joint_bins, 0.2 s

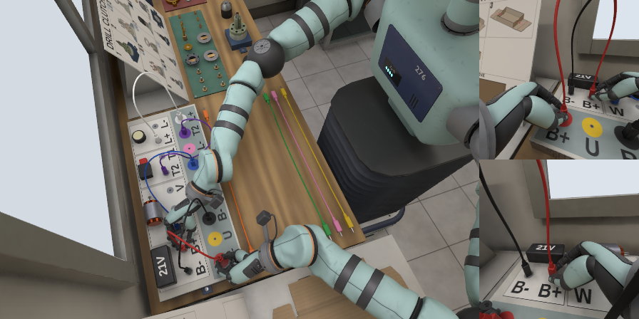R joints 88 9 -74 45 50 -33 114, 693 155 48, 14 73 -67, 98 -20 -1, 2, tips 12 30 104, 13 51 106, 6 37 53. L joints 64 69 -68 110 35 -60 154, 614 214 50, 44 -55 -71, -78 -62 0, 0, tips 12 -34 102, 14 -51 105, 5 -38 53. Torso joints 181. Base. Camera 589 328 746, -11 -44 -89, -95 30 -3

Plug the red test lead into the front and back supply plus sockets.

128 128 128 128 128 128 128 11 128 126 128 128 129 128 128 128 128 128 128 128 128 128 128 128 0 128 128 128 128 128 128 128 128 128 128 128 128 128
